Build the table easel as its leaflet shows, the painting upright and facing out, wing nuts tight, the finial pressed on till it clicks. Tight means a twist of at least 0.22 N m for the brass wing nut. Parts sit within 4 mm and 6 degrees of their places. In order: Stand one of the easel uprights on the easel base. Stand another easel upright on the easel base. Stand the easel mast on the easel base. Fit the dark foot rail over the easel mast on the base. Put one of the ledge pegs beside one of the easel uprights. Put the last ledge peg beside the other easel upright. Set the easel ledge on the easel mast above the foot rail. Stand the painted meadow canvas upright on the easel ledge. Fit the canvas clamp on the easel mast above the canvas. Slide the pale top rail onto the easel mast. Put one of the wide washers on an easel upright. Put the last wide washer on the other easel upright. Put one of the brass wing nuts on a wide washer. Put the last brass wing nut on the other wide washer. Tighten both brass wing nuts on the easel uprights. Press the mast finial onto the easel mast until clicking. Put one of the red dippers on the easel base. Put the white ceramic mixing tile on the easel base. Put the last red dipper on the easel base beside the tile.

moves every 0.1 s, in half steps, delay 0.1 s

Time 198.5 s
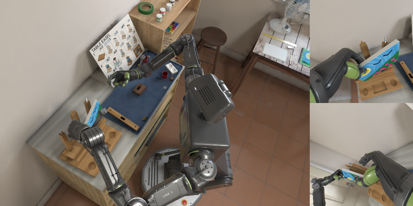C557 R469747435472477407404506527050t515514624i523579625m506579625r490540566l479539560e567736508 L439740363505596526592505462008t518466624i523442625m510443624r490457556l478458551e499723282

L484512500483502506500
L484520502492502503500
L488520504498500502500
L492514501
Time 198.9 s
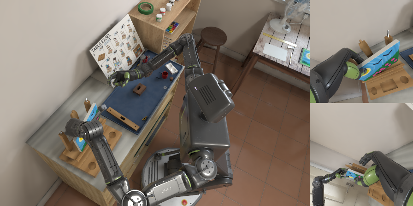C557 R469747435472477407404506527050t515514624i523579625m506579625r490540566l479539560e567736508 L435744363501599514591505460008t518466624i523442625m510443624r490457556l478458551e497723286

L498506500
Lt505458476i497522489m495518490
hold
hold
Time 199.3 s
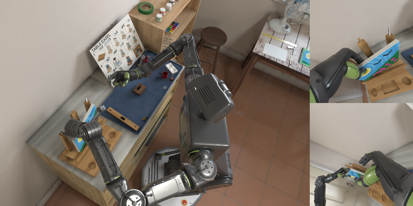C557 R469747435472477407404506527050t515514624i523579625m506579625r490540566l479539560e567736508 L434746363501599515592505460008t518466624i522442625m509443624r490457556l478458551e497724286

L502498498500500500500
hold
hold
L504496497t504458476
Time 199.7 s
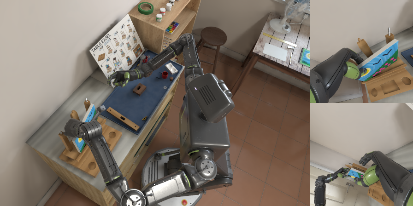C557 R469747435472477407404506527050t515514624i523579625m506579625r490540566l479539560e567736509 L434746363501599514592505460008t518466624i522442625m509443624r490457556l478458551e497724286

hold
hold
hold
R503496496 L504496497
hold
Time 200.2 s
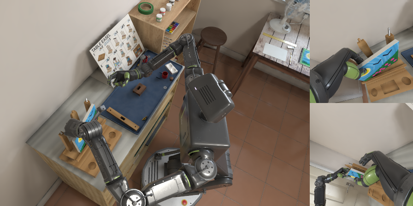C557 R469747434472477407404506527050t515514624i523579625m506579625r490540566l479539560e567736508 L435746363501599514592505460008t517466624i522442625m509443624r490457556l478458551e497724286

hold
R502498498
Lt503458477
L502500498500504500500
L498506498498510500500
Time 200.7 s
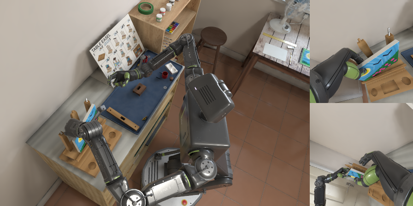C557 R469747434472477407404506527050t515514624i523579625m506579625r490540566l479539560e567736509 L435746363501599514591505459008t516466624i522442625m509443624r490457556l478458551e497724286

L496512501498514502500
L498512502500516502500
L500510500500514500500
L500506498498510500500
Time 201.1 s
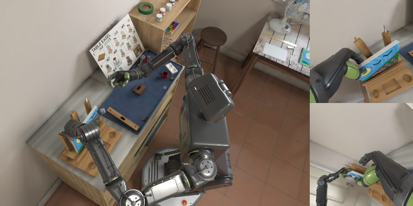C557 R469747434472477407404506527050t515514624i523579625m506579625r490540566l479539560e567736509 L434749364502599513586505450008t516466624i522442625m509443624r490457556l478458551e497726287

L500502498
L502498500500502500500
hold
hold
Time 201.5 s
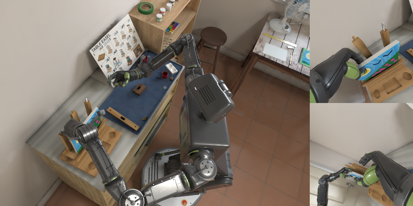C557 R469747434472477407404506527050t515514624i523579625m506579625r490540566l479539560e567736509 L433749364502599512585504447008t516466624i522442625m509443624r490457556l478458551e496726287

hold
hold
L501506496502498502500
L499514496504496501500
L499516496502496500500
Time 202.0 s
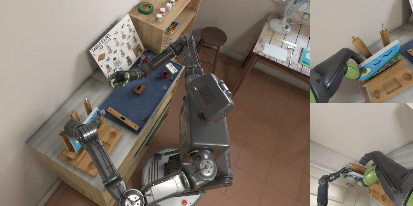C557 R469747434472477407404506527050t515514624i523579625m506579625r490540566l479539560e567736509 L433751364501599513585505448008t516466624i522442625m509443624r490457556l478458551e497728286

L500514498t503458477i498521490m496519490
L502510500500500498500
L502508500t503458477i499522489m497518490
L502504498i500524488m498517491
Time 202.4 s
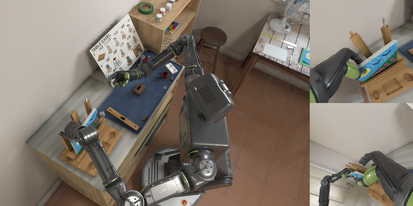C557 R469747434472477407404506527050t515514624i523579625m506579625r490540566l479539560e567736509 L433754364502599513586505449008t516466624i518442625m506444624r490457556l478458551e496729287

hold
Lt502458477i498522490
Li496518492m495520488
Li495516493
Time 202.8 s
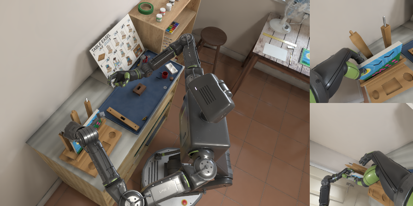C557 R469747434472477407404506527050t515514624i523579625m506579625r490540566l479539560e567736509 L433754364502599513586505450008t517467624i526443624m510443624r490457556l478458551e496729286

L506496497500504500500
L507492495500510500500i496518492m498518491
L504492497500510502500
L502496498500508502500i497520491
